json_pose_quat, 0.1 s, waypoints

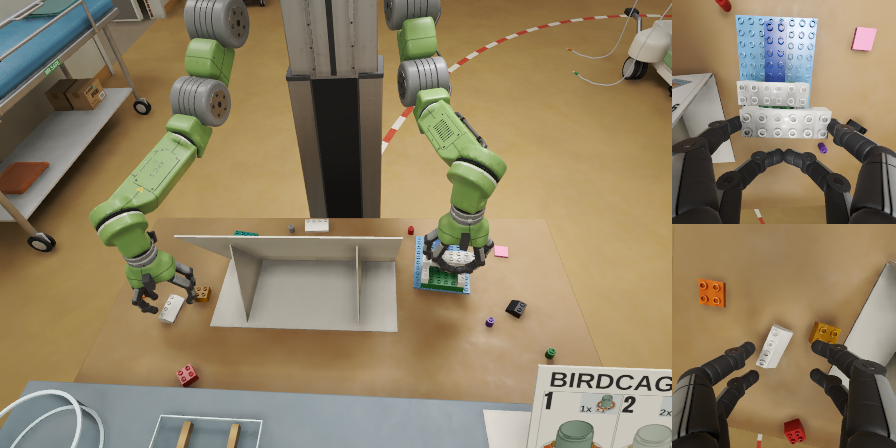R 544 -341 54, 0 0 -100, -34 94 0, 62, tips 19 -39 146, 18 39 147, -18 39 147, -18 -38 147. L 478 285 106, 0 1 -100, 10 99 1, 89, tips 18 53 146, 18 -51 146, -18 -6 139, -18 7 139. Base. Camera 1011 117 802, -68 -10 -73, -7 100 -7
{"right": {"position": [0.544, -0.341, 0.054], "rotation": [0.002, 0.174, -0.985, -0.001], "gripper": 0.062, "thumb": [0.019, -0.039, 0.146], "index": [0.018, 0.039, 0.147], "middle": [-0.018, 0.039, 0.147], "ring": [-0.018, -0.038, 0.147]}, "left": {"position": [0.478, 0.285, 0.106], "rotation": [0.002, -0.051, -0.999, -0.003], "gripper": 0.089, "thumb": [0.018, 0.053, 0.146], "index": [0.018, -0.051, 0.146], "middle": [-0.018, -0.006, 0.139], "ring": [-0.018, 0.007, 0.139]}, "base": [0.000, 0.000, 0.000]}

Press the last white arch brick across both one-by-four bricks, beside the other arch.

{"right": {"position": [0.544, -0.340, 0.055], "rotation": [0.002, 0.174, -0.985, 0.000], "ring": [-0.018, -0.039, 0.147]}, "left": {"position": [0.482, 0.269, 0.095], "rotation": [-0.002, -0.055, -0.998, 0.000], "gripper": 0.074, "thumb": [0.018, 0.019, 0.142], "index": [0.018, -0.004, 0.137], "middle": [-0.018, -0.003, 0.137], "ring": [-0.018, 0.002, 0.137]}, "base": [0.000, 0.000, -0.001]}
